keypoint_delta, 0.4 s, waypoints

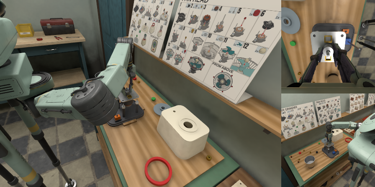R -63 440 645, 0 100 0, -88 0 -48, 31. Base. Camera 615, 2 58 81, 100 -3 0

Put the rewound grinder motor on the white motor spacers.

R500504499491499495506499504 B500500500
